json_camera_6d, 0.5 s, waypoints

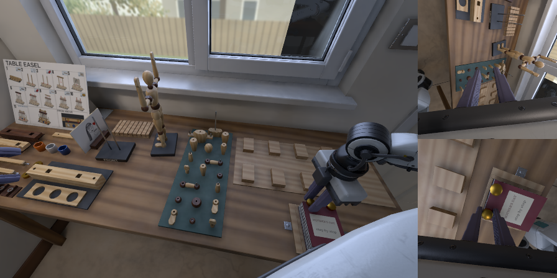R 306 189 520, 0 71 70, 1 70 -71, 24. L -313 41 269, 25 13 96, -15 -97 17, 30. Base. Camera 568, 0 -71 -70
{"right": {"position": [0.306, 0.189, 0.520], "rotation": [1.000, -0.008, 0.008, 0.011, 0.704, -0.711], "gripper": 0.024}, "left": {"position": [-0.313, 0.041, 0.269], "rotation": [-0.957, 0.183, 0.224, -0.146, -0.974, 0.172], "gripper": 0.030}, "base": [0.000, 0.000, 0.000]}

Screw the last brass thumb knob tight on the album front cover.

{"right": {"position": [0.306, 0.189, 0.520], "rotation": [0.972, 0.165, -0.166, -0.234, 0.684, -0.690], "gripper": 0.039}, "left": {"position": [-0.313, 0.041, 0.269], "rotation": [-0.957, 0.183, 0.224, -0.146, -0.974, 0.172], "gripper": 0.030}, "base": [0.000, 0.000, 0.000]}
